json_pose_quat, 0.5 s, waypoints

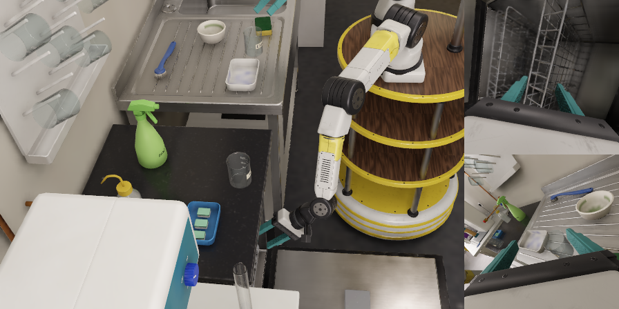R 571 0 1063, 63 64 -43, 52 -76 -38, 110. L 521 721 616, 76 12 -64, 64 0 77, 65. Camera 333 1722 2091, 17 -68 -72, -98 -15 -9
{"right": {"position": [0.571, 0.000, 1.063], "rotation": [0.307, -0.832, -0.153, -0.436], "gripper": 0.110}, "left": {"position": [0.521, 0.721, 0.616], "rotation": [0.260, 0.622, 0.658, 0.337], "gripper": 0.065}}

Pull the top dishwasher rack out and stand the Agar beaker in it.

{"right": {"rotation": [0.307, -0.832, -0.153, -0.437]}, "left": {"position": [0.578, 0.733, 0.569], "rotation": [0.257, 0.622, 0.658, 0.339]}}
